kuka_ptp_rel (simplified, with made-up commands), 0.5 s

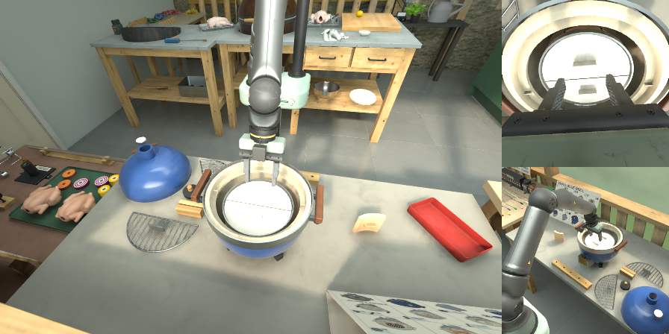R joints -18 45 -9 84 5 37 9, 683 130 190, 26 0 -97, -1 100 0, 64. Torso joints 582. Base. Camera 1109 231 644, -70 -21 -68, -25 97 -4

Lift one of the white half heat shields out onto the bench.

PTP_REL {A1 0.36, A2 3.59, A3 0.56, A4 0.75, A5 0.33, A6 -4.37, A7 -0.09}
